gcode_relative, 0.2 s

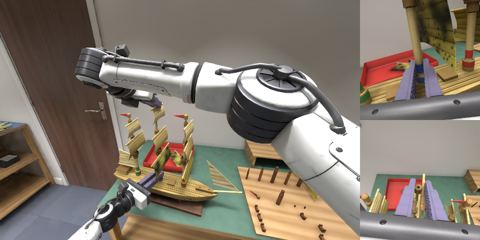R 665 5 473, 76 -39 -52, -46 -89 0, 20. L 663 10 132, 74 -67 -9, -67 -74 0, 15. Base. Camera 161 -14 623, 91 -14 -40, -15 -99 0

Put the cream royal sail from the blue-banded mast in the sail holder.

T1 G91 G1 X-2.3 Y-9.1 Z34.2 A0.0 B0.0 C0.0 S0.0
T2 G91 G1 X0.0 Y0.0 Z0.0 A0.0 B0.0 C0.0 S0.0
